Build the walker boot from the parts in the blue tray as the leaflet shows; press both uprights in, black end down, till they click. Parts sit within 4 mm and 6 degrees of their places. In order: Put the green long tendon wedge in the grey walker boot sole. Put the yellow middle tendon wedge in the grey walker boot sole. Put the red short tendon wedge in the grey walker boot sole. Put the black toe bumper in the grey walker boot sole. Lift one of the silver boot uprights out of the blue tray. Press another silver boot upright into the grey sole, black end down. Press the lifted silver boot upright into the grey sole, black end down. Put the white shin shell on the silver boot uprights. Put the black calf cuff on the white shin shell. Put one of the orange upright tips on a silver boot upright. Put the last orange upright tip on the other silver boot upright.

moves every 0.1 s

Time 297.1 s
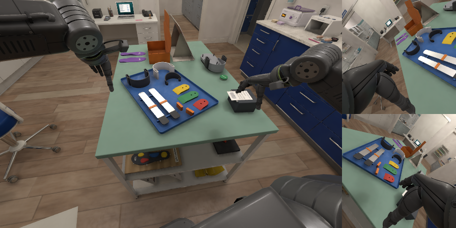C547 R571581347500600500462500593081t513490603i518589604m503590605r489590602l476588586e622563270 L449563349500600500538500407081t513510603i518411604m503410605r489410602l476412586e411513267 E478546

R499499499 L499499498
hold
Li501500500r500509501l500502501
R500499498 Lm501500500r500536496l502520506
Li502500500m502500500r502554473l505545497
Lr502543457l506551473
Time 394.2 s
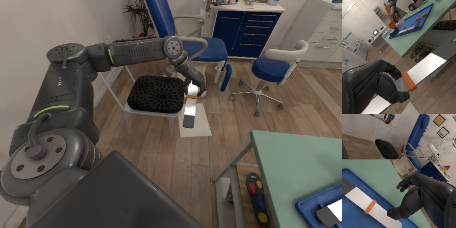C551 R649596278500600500463500593052t513507605i520572605m505572605r492533556l482533550e622565195 L516596359501600500401501515035t514487605i519440605m506440606r492464547l482465543e426552333 E533551

E389514
E412511
E446507
hold
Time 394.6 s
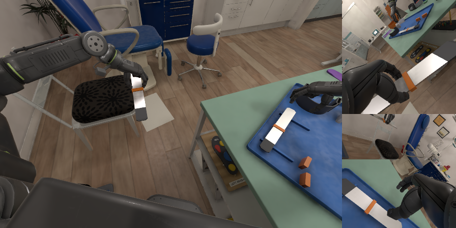C554 R618595334500600500429500570052t513507605i520572605m505572605r492533556l482533550e627564247 L463595355501600501403501474035t512487604i519440605m506440606r492464547l482465543e391551295 E510554

hold
hold
hold
hold
hold
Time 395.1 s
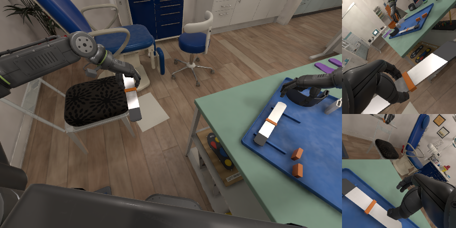C554 R615595338500600500427500568052t513507605i520572605m505572605r492533556l482533550e626564252 L459595354501600501404501471035t512487604i519440605m506440606r492464547l482465543e389551291 E508554

R500512498e501498499
R501526497
R503542496500501500500
R503552496
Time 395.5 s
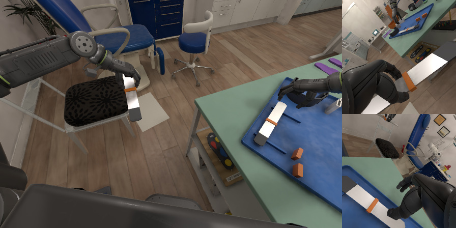C554 R615601338500600500427500568052t513507605i520572605m505572605r492533556l482533550e626564250 L459595354501600501404501471035t512487604i519440605m506440606r492464547l482465543e389551291 E508554

R502551497
R501543497
R500527498
R500514498
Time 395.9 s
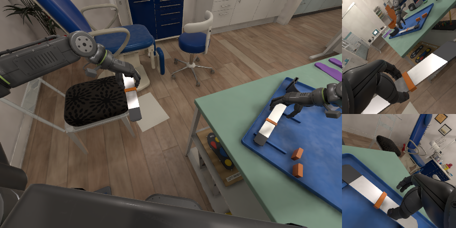C554 R616616337500600500427500568052t513507605i520572605m505572605r492533556l482533550e625569250 L459595354501600501404501471035t512487604i519440605m506440606r492464547l482465543e389551291 E508554

hold
hold
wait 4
R499498499
hold
